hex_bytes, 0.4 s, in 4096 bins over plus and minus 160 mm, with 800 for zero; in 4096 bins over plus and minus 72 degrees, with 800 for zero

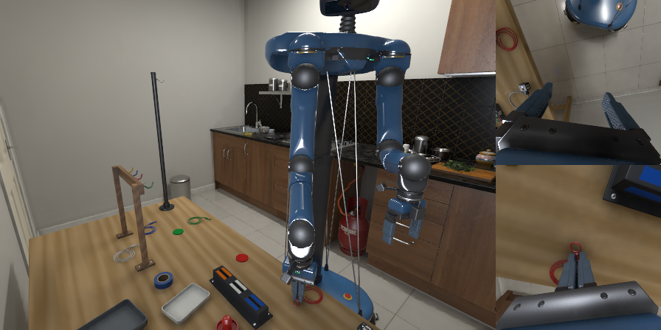R 156 611 637, 2 100 4, -91 1 42, 7. L 473 432 684, 0 100 0, 95 0 31, 94. Base. Camera 633, 0 28 96, 100 0 0

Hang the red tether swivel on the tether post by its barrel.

8AC7AE4138438E180AFF8800800800800800800000800800800
